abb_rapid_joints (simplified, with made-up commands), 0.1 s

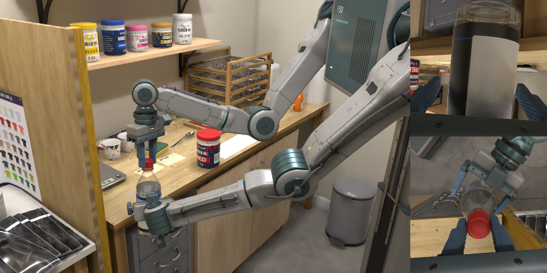R joints 36 -13 75 -6 -110 48, 671 -98 1011, 1 10 -99, 67 74 8, 33. L joints 33 -12 34 66 -62 75, 674 -99 864, 20 -91 -36, 98 20 2, 110. Torso joints 918. Camera 585 891 1511, -8 -92 -39, -100 8 1
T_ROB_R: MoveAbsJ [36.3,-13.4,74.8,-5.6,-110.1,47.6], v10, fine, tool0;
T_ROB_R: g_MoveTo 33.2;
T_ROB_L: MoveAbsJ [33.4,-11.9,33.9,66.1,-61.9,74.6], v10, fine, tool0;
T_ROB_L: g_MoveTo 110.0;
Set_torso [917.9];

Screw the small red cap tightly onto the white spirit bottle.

T_ROB_R: MoveAbsJ [36.3,-13.4,75.1,-5.5,-110.3,47.6], v20, fine, tool0;
T_ROB_R: g_MoveTo 0.0;
T_ROB_L: MoveAbsJ [33.3,-11.9,34.1,66.1,-61.9,74.6], v10, fine, tool0;
T_ROB_L: g_MoveTo 70.0;
